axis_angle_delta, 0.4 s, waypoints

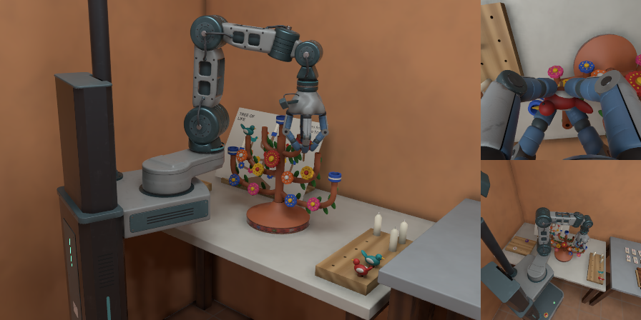R 417 -172 304, 1 -1 -100, 55 83 0, 22, tips 0 -19 157, 20 0 157, 0 21 157, -21 0 157. Base. Camera -502 -1307 712, 50 81 -30, 85 -52 2

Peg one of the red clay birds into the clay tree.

position: -0.8 7.5 6.8; rotation: 0.15 0.11 0.98 3.1; gripper: 0.7; thumb: 0.0 1.2 -0.6; index: -1.8 0.2 -0.9; middle: 0.0 -1.7 -0.8; ring: 2.0 0.2 -1.0
base: 0.0 0.0 0.0
